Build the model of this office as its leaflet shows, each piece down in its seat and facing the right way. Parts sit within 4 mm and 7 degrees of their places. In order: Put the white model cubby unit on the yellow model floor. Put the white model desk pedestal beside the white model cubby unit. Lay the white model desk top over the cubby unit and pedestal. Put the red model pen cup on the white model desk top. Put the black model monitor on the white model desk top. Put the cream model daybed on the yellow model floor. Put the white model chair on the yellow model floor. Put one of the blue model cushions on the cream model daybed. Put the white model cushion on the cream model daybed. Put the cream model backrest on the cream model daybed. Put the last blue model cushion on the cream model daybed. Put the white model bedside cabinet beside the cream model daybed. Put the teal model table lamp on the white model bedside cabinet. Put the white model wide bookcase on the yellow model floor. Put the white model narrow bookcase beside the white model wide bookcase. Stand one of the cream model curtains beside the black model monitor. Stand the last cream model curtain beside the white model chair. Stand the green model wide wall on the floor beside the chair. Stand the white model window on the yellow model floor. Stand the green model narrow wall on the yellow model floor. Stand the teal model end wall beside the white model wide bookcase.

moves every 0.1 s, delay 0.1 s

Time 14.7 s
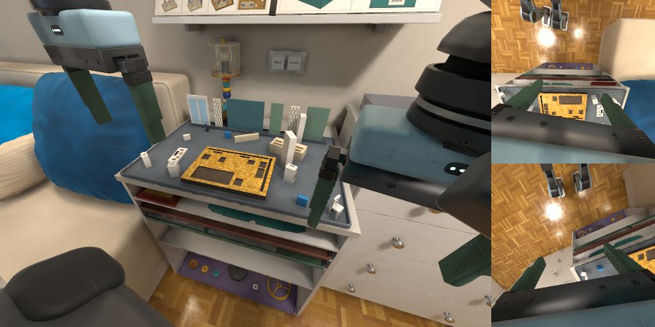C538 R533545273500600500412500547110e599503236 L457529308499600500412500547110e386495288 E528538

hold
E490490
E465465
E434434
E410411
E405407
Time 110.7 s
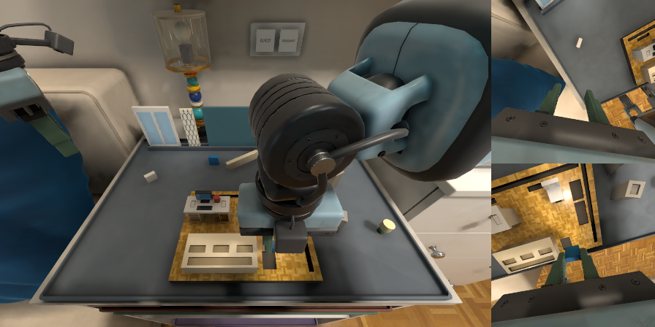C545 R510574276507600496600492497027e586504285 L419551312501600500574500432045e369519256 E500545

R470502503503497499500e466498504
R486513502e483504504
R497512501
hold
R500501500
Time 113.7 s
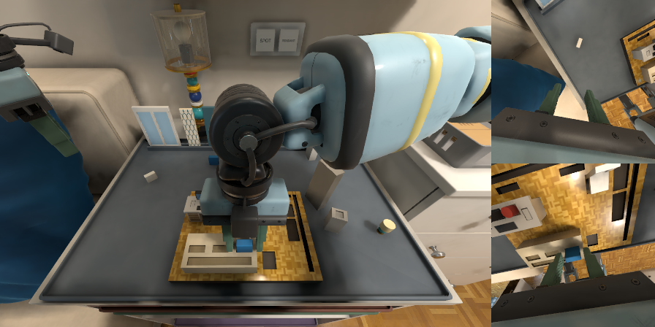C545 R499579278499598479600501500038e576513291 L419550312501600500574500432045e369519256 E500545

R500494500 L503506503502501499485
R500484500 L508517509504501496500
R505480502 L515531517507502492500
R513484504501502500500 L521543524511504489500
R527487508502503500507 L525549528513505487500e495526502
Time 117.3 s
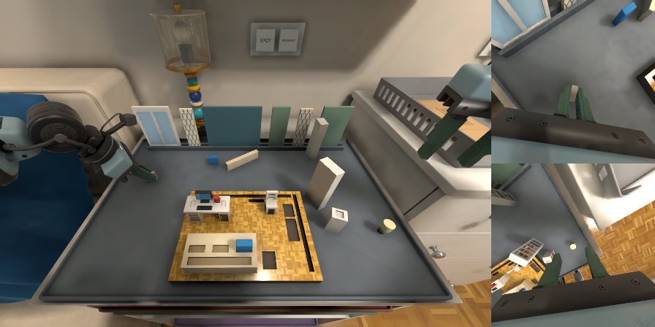C545 R580550303500600500595500468045e634517251 L435593330530592526566499425011e367535258 E500545

L500500500500500500497
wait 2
L500488501
L501476499
L508472492501503501500
L517474484501507502500
L528479474501511503500
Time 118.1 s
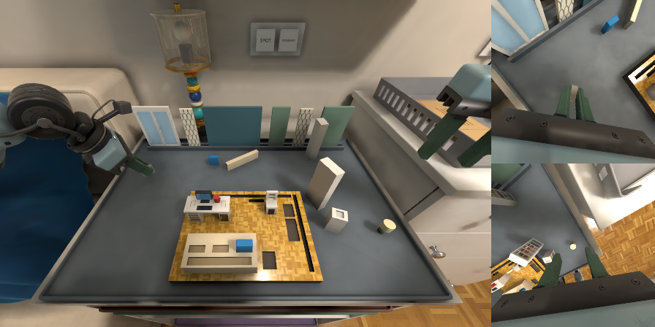C545 R580550303500600500595500468045e634517251 L439582327530592526563501422011e367531258 E500545

L537484465502514504500e505491506
L541486461503516504500e509491510
L541486461503516504500e512488513
L542485461503516504500e517485517
L542485460503516504500
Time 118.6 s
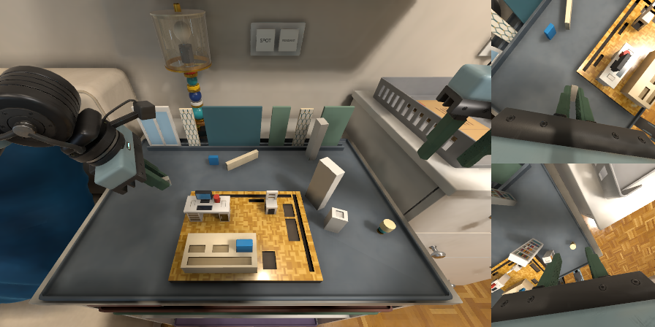C545 R580550303500600500595500468045e634517251 L461573307530593522538510408011e373524264 E500545

L542486460503516503500
L541486461503516503500
L541487461504517502500e532480521
L540491462504516502500e535483522
L533508469503513502500
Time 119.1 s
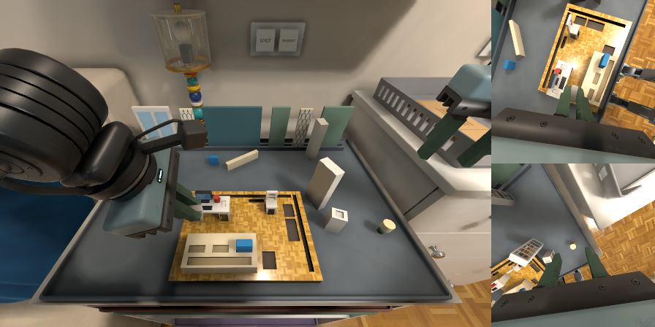C545 R580550303500600500595500468045e633517251 L481567287530593520510518402011e385514272 E500545

L524523478502510501500
L513527488
L504522496e506521512
L500513499e500520508
hold
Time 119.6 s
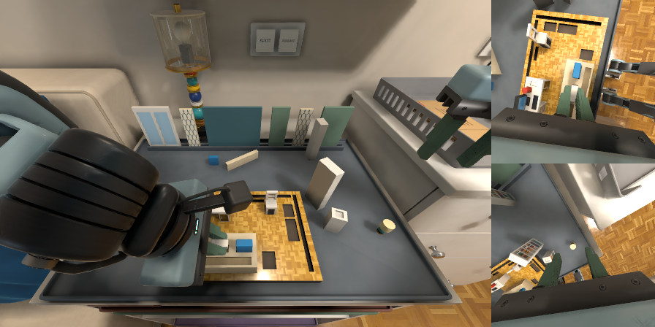C545 R580550303500600500595500468045e634517251 L490577279531593519499520402011e397516282 E500545

hold
hold
hold
L500502501
L499503501
L499504500
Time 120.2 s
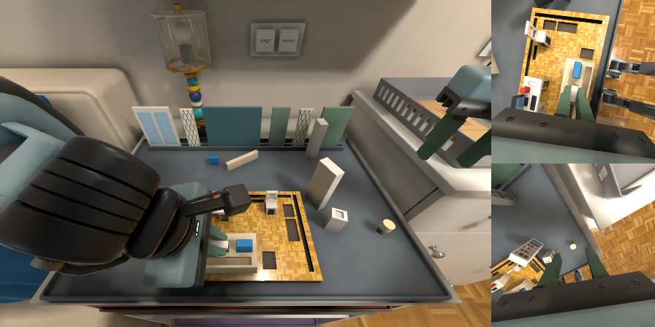C545 R580550303500600500595500468045e634517251 L490578279531593519499520402011e397518282 E500545

L500504499
Le500520506
Le501531508
Le501522505
hold
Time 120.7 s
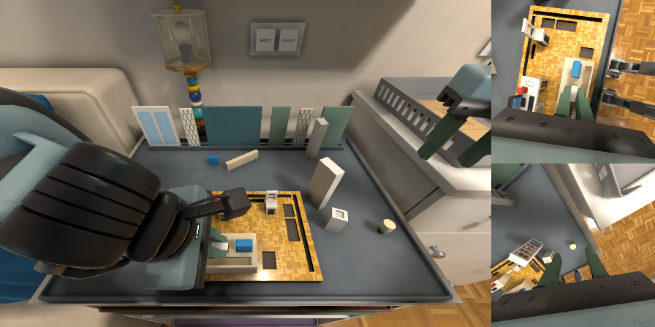C545 R580550303500600500595500468045e634517251 L490579278531593519499520402011e397525284 E500545

hold
hold
L501500499499500499500
L502500498497500498500
L502501499494500497500e494501497
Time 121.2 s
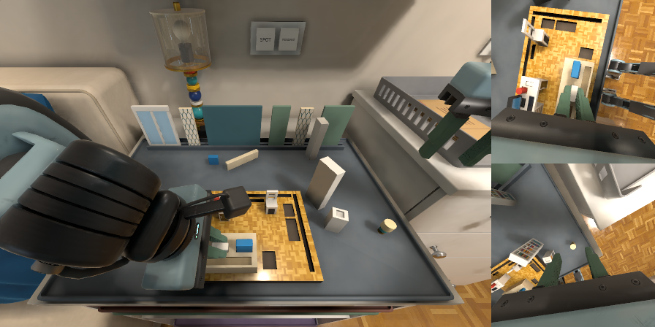C545 R580550303500600500595500468045e633517251 L490579278532593518499519402011e397527285 E500545

L501501500491499496500e488499494
L500502501488499494500
L500502501488500494500
L500503501492500496500
L499502501
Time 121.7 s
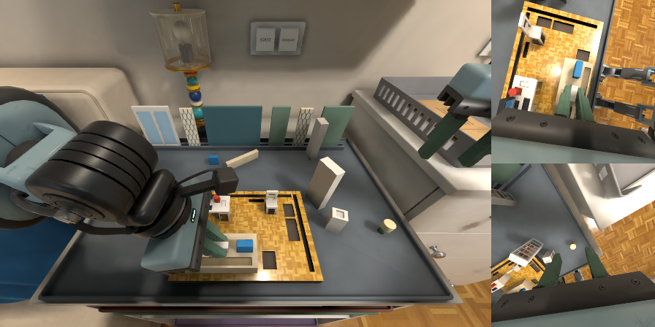C545 R580550303500600500595500468045e634517251 L490580278540592501501501400011e391530282 E500545

hold
hold
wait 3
L500500500500500500511
hold
hold
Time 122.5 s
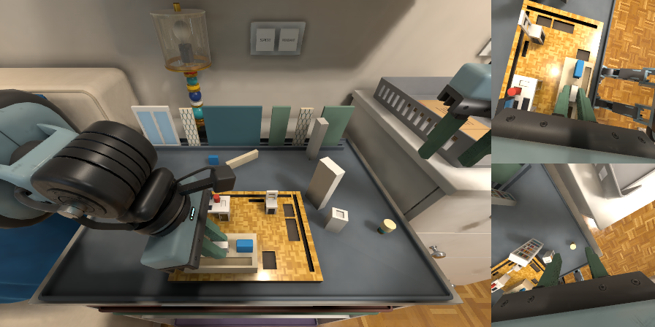C545 R580550303500600500595500468045e634517251 L490580279540591500501500400022e390531281 E500545

hold
R497497502500497500485 L500494500
R490492505500492500500 L500484500
R478494509500483500500 L495479502500500501500
R464503515500472500500e480490526 L487482505500500503500
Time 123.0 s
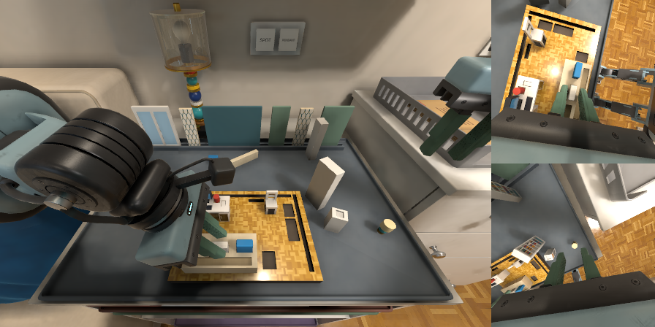C545 R575548305500600500598500481030e630515255 L489575279540592500501500400022e389527280 E500545

R452511520500464500500e472491534 L474485510500501505523e484494487
R447514522500460500500e467494538 L459485515500501507500e475498478
R446515522500458500500e463499538 L448484518500501509500e471498475
R446514522501458500500e460501537 L444482519501501510500e473497472
R446515522501458501500e458504534 L443482519501501510500e476497473
